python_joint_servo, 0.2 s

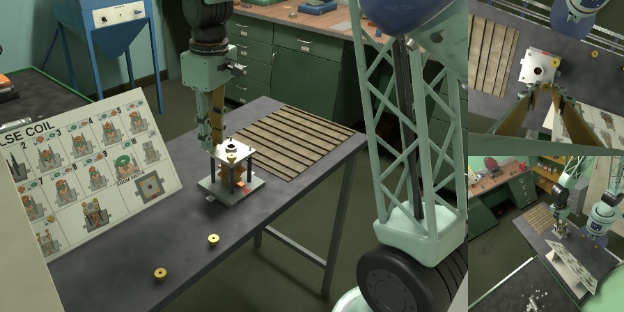R joints 22 16 119 0 44 159, 577 -215 155, 0 0 -100, 1 100 0, 33. Torso joints 15. Base. Camera 57 509 693, 44 -71 -55, -85 -53 0
arm.servo_j([0.376, 0.286, 2.085, 0.001, 0.767, 2.778])
arm.gripper.move(0.033)
torso.move(0.015)
base.move(0.000, 0.000, 0.000)

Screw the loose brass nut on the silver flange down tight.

arm.servo_j([0.376, 0.286, 2.084, 0.003, 0.768, 2.454])
arm.gripper.move(0.034)
